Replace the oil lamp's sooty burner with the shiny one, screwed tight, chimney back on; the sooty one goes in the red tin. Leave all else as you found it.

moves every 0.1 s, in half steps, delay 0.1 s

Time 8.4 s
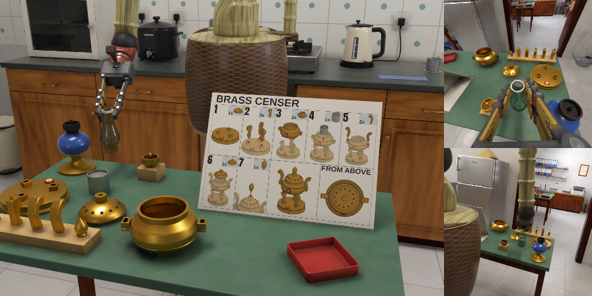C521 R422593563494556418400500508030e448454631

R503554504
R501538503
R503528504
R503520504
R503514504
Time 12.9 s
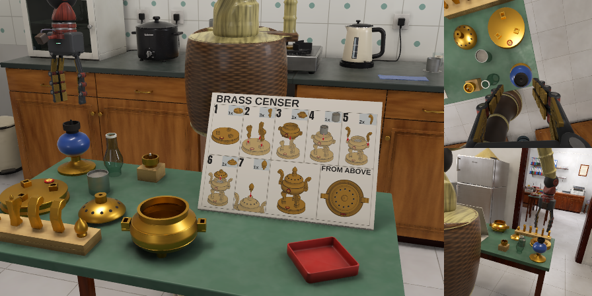C521 R392580572500600496412501547070e447429614

R495530504
R499524502
R504514502
R504504502
hold
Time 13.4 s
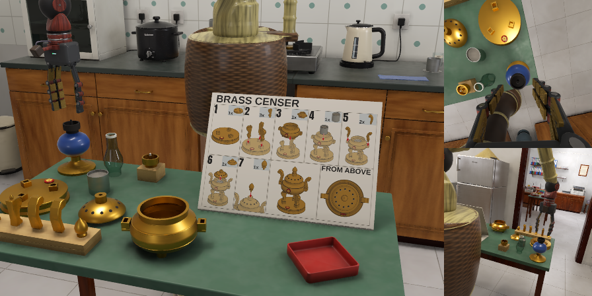C521 R392586572500600500412500548070e444433611

hold
hold
R501508503500506500500
R502520501500512500500
R504534502500518500500
R504540502500522500500
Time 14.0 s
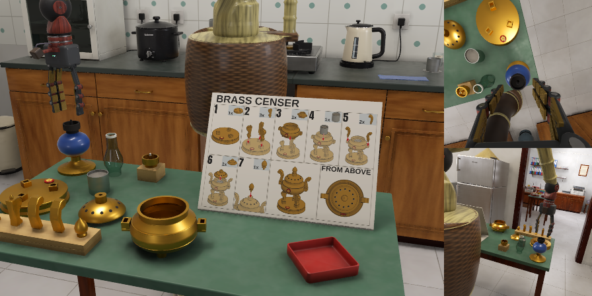C521 R391589572500600500415500553070e443436610

R505540503500522500500
R504534502499520502500
R502524501499514502500
R503516504500510500500
R501506503
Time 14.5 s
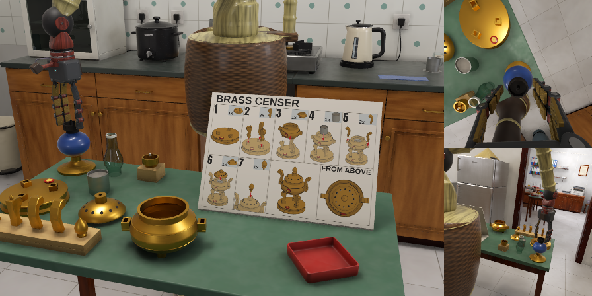C521 R392599572500600500425500567070e439442608

hold
hold
R502496501499500502468
hold
hold
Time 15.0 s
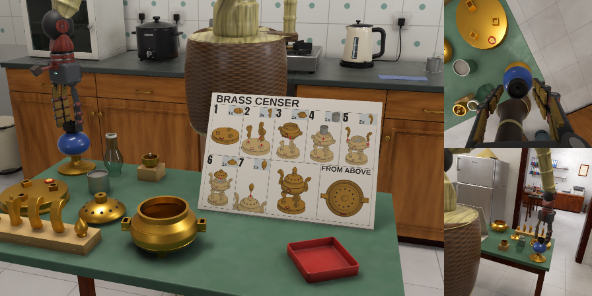C521 R392599572500600499426500568070e439442608

hold
hold
hold
hold
hold
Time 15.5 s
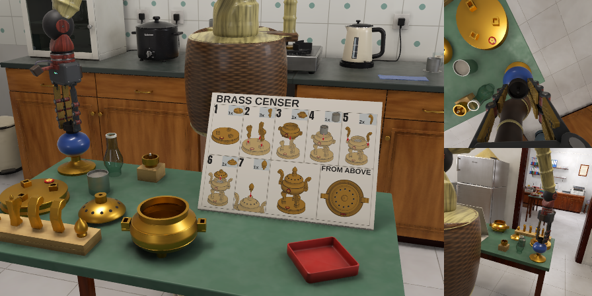C521 R392599572500600500426500568046e439442608

hold
hold
R503498504500496500500
R503498504500476500500
R503498504500452500500
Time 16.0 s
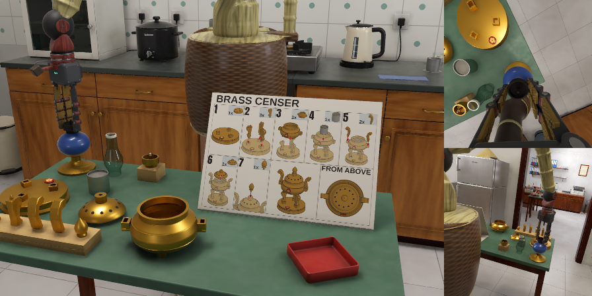C521 R392599572500600499422500563046e439442608

R503498504500422500500
R503498504500398500500
R503498504500388500500
R503498504500388500500
R501498503500388500500
